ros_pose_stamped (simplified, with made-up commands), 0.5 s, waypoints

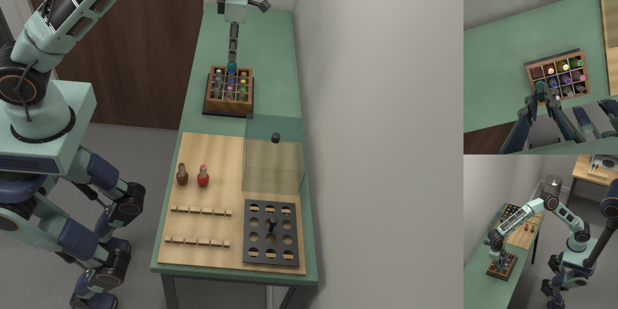R 484 345 129, 0 0 -100, -1 -100 0, 16. Camera 482 -634 779, 2 65 -76, 100 5 7
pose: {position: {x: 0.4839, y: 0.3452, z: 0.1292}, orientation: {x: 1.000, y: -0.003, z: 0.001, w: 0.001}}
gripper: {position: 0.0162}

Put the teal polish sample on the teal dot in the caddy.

pose: {position: {x: 0.4843, y: 0.3449, z: 0.0890}, orientation: {x: 1.000, y: -0.003, z: 0.002, w: 0.000}}
gripper: {position: 0.0004}
